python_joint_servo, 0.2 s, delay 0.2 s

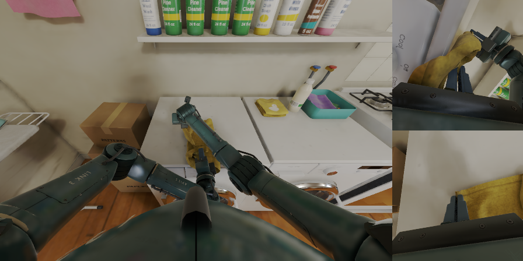R joints 48 -14 -36 53 2 -64 34, 647 72 887, 61 16 -78, 15 -98 -9, 3. L joints 59 2 -120 92 -21 -106 -139, 457 -24 878, 99 7 -10, 8 22 97, 5. Torso joints 429. Base. Head 0 45. Camera 111 0 1359, 71 0 -71, 0 -100 0
right.servo_j([0.835, -0.249, -0.636, 0.934, 0.036, -1.117, 0.588])
right.gripper.move(0.003)
left.servo_j([1.035, 0.031, -2.091, 1.604, -0.364, -1.853, -2.434])
left.gripper.move(0.005)
torso.move(0.429)
base.move(0.000, 0.000, 0.000)
head.move(0.000, 0.784)

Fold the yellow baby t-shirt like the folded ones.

right.servo_j([0.837, -0.214, -0.561, 0.958, 0.112, -1.082, 0.580])
right.gripper.move(0.000)
left.servo_j([1.044, 0.045, -2.073, 1.622, -0.338, -1.833, -2.442])
left.gripper.move(0.007)
